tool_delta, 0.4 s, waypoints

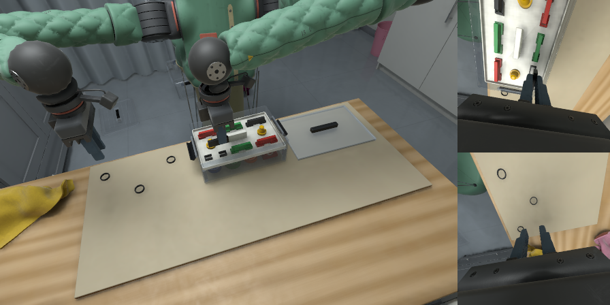R -336 405 391, 0 100 0, 28 0 -96, 24. L -53 449 457, 0 100 0, 28 0 -96, 7. Camera 587, -6 74 67, 100 8 0

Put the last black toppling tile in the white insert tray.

R501500500 L486497527500500500493
